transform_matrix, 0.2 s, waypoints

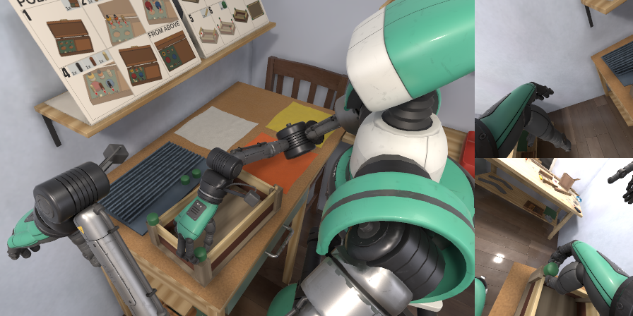R 372 143 924, -5 6 -100, 44 90 3, 20, tips 15 30 124, 24 66 125, 6 65 125, -10 43 56, -22 42 51. L 522 322 1111, 0 0 -100, -100 0 0, 96, tips 15 12 123, 21 -106 124, 4 -106 125, -13 -107 122, -28 -104 102. Base. Camera 146 525 1585, 25 -72 -65, -94 -33 0
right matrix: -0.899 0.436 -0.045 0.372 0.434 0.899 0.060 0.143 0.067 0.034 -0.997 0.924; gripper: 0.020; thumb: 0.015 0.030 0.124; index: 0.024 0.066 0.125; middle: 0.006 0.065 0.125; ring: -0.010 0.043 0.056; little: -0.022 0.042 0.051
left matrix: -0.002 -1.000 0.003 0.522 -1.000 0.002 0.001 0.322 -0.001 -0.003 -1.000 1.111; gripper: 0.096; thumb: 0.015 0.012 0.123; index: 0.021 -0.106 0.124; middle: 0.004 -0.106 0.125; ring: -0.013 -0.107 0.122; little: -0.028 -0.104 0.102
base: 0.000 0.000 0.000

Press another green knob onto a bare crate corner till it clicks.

right matrix: -0.900 0.436 -0.028 0.370 0.434 0.899 0.054 0.142 0.049 0.036 -0.998 0.922; gripper: 0.004; thumb: 0.017 0.050 0.117; index: 0.022 0.054 0.121; middle: 0.006 0.056 0.122; ring: -0.011 0.043 0.056; little: -0.022 0.041 0.051
left matrix: 0.000 -1.000 0.000 0.522 -1.000 0.000 0.000 0.321 0.000 0.000 -1.000 1.111
base: 0.001 0.000 0.001
